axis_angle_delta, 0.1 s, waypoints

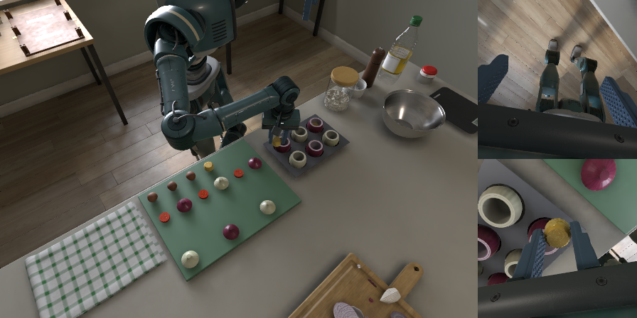R 426 -272 1009, -1 0 -100, -93 -35 1, 31. L 380 163 1230, 0 0 -100, 0 -100 0, 110. Base. Camera 556 -894 1748, -23 54 -81, 92 39 0

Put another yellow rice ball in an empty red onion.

right position: 6.6 3.7 -0.2; rotation: -0.16 -0.11 0.98 1.4; gripper: 3.0
left position: 0.0 0.0 0.0; rotation: -0.73 0.68 -0.02 0.1
base: 0.0 0.0 0.1
